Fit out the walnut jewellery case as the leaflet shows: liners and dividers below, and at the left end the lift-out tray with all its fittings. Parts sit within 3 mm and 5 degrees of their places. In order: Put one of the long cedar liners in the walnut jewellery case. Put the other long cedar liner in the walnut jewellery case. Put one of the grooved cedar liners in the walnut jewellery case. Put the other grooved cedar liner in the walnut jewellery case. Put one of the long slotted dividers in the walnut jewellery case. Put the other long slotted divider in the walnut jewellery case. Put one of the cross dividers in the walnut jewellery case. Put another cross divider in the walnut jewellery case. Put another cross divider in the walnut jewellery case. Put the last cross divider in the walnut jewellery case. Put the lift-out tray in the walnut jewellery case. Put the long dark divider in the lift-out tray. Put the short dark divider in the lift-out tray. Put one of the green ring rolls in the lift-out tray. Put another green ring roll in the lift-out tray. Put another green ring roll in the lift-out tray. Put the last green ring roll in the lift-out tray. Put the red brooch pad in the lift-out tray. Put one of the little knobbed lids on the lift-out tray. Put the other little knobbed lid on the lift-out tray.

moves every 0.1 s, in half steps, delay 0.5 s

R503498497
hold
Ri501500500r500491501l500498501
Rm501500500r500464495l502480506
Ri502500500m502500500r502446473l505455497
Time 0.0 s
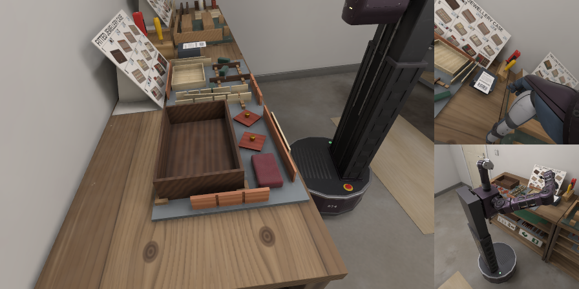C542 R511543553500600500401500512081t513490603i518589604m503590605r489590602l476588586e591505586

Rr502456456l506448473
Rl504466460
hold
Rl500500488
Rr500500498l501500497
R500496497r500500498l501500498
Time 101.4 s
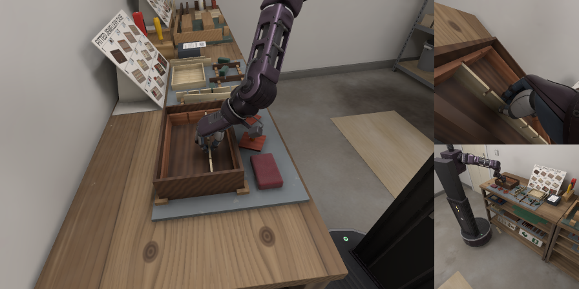C542 R488600360487598514401487496001t512533605i520546605m506547605r492535549l482534545e543515398

Rt500497500i500503500m500503500
Rt500495500i500505500m500505500
Rt500485499i500514500m500513500r500500502l500499502
Rt500488500i500511500m500510500l501498502
Rt500492500l501498503
Rt500498500r500500502
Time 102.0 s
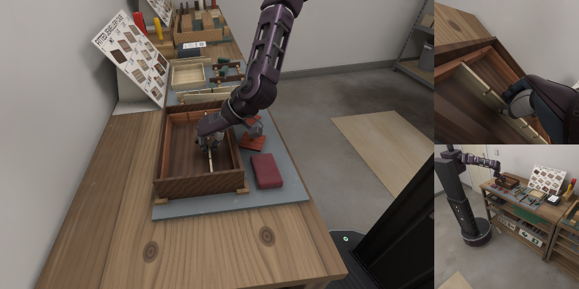C542 R488600360487598514401487496003t512531605i520547605m506548606r492535549l482534545e543515398

hold
Rm499500500r500500502l500500501
Rl500500501
R501494499r500500502
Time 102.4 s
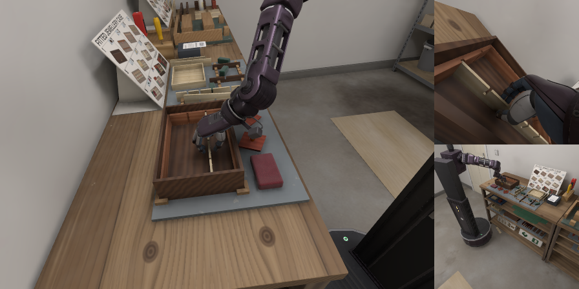C542 R488600360487598514401488496025t512521605i520558605m506558606r492535551l482533546e543515398

R501472499
R501446499l500501501
R501426499r500499501
R503426497
R503448497
R501478499
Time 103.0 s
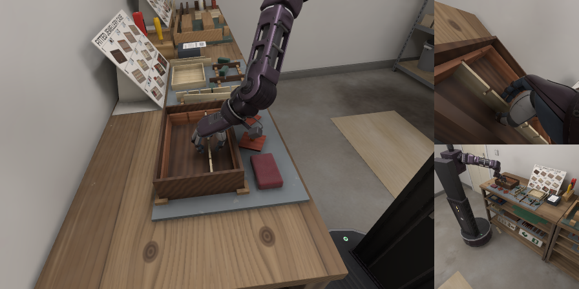C542 R488600360487598514401488496029t512519605i520560605m505560605r492534554l482532549e543515398

hold
hold
hold
B499498501
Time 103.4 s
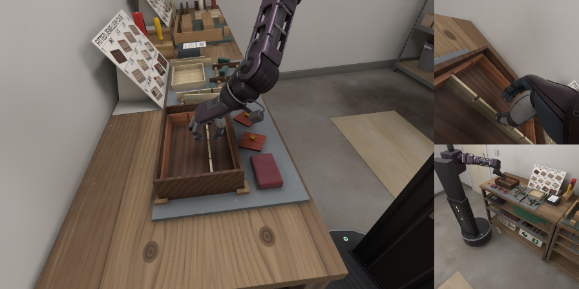C542 R488588360487598514401487496029t512519605i520560605m505560605r492534555l482533550e546509403

B497493503
B494485506
B491477509
B488469513
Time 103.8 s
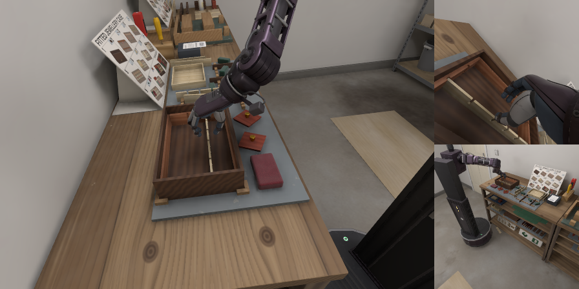C542 R488586360487598514401488496029t512519605i520560605m505560605r492533555l482533550e546508404

B486461516
B483455518
B481451519
B480447521
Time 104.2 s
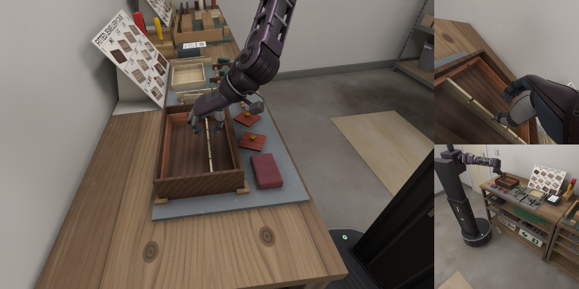C542 R487586361487598514401488495029t512519605i520560605m505560605r492533555l482533550e546508406

B479444523
B478440525
B478440525
B478440525
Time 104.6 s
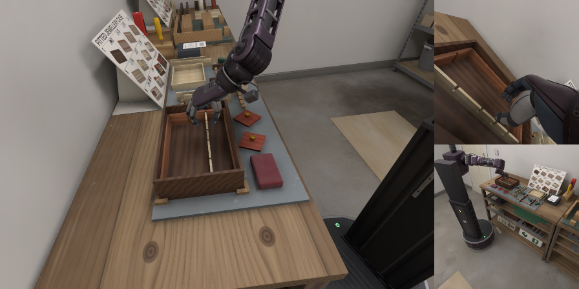C542 R485586373486598513401488491029t512519605i520560605m505560605r492533555l482533550e542508419

B478440524
B479443523
B480446522
B481451520
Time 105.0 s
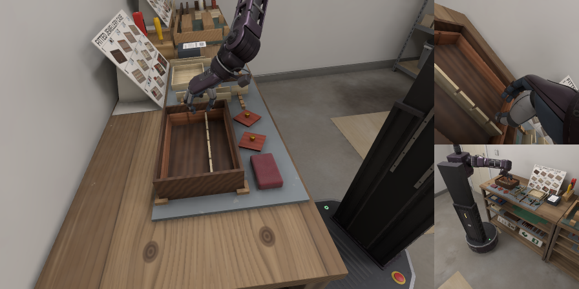C542 R482586388486598512402488484029t512519605i520560605m505560605r492533555l482533550e535508438

B483456518
B485462515
B488469513
B491477510
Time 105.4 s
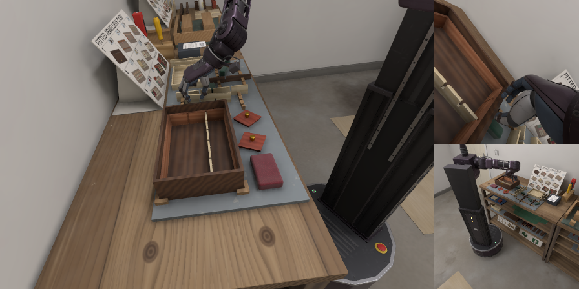C542 R477586405485598511403488477029t512519605i520560605m505560605r492533555l482533550e526508458

B494484507
B497492503
hold
hold
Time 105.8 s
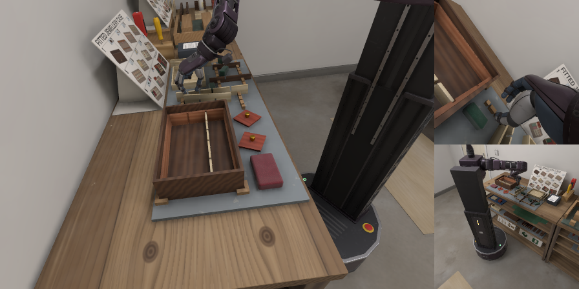C542 R472586417484598510405487472029t512519605i520560605m505560605r492533555l482533550e518508473

hold
hold
hold
hold
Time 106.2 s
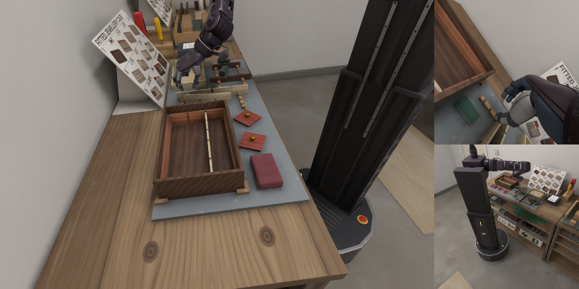C542 R470586421484598510405488470029t512519605i520560605m505560605r492533555l482533550e515508478

hold
hold
R508502509497482500500
R516508520496462501500
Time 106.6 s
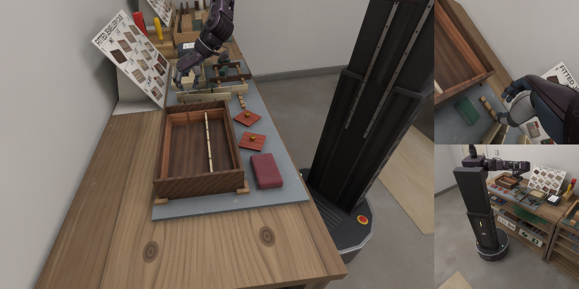C542 R470586421484598510405488470029t512519605i520560605m505560605r492533555l482533550e515508478

R523512533493444501500
R527514538492434500500
R525514539490428498500
R527516538490426498500
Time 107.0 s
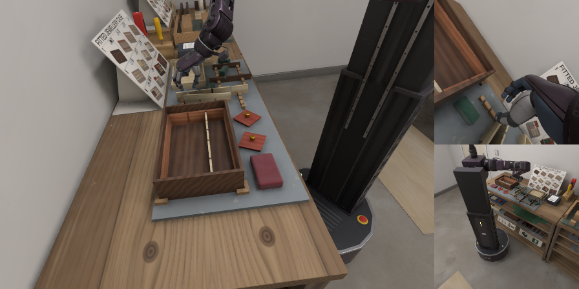C542 R470586421484598510405488470029t512519605i520560605m505560605r492533555l482533550e515508478

R524514532492434497500
R520512528496450496500
R516508523496458496500
R514506517496462498500
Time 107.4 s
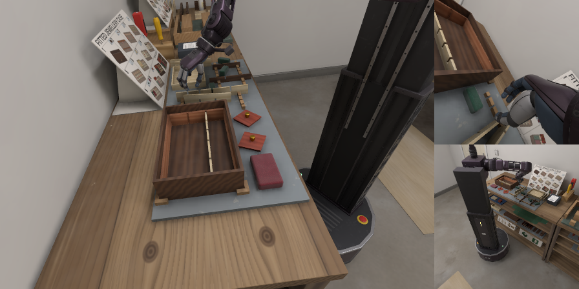C542 R473588426482598500420486442029t512519605i520560605m505560605r492533555l482533550e521505487

R516508520494456497500
R517510525495448494500
R519512529495444494500
R517512525496448496500
